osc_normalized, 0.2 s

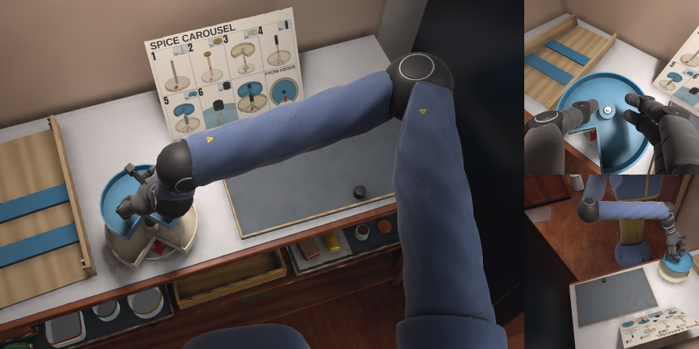R 725 182 231, 55 35 -76, 62 -78 9, 42, tips 0 -33 176, 15 31 178, -15 31 178. Base. Camera 74 -7 1339, 50 -7 -86, -15 -99 0

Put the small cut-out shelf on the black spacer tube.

[-0.004, -0.002, -0.087, 0.000, 0.000, 0.000, 0.45, 0.000, 0.000, 0.000, 0.000, 0.000, 0.000, 0.000, 0.000, 0.000, 0.000, 0.000, 0.000]
